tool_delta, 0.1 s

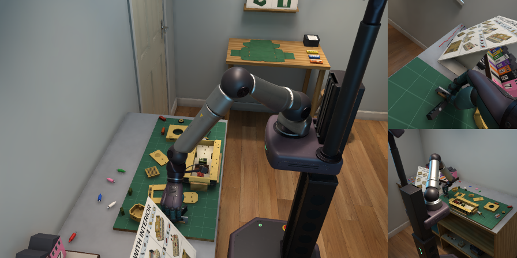R -60 964 792, 0 100 -1, -14 0 -99, 0, tips 15 39 124, 24 53 126, 6 54 125, -10 40 62, -21 39 56. Base. Camera 1010, 0 58 82, 100 0 0

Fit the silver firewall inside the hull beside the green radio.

R500500500t502513495i498492497m500495498r500500496l500500498 B500500500
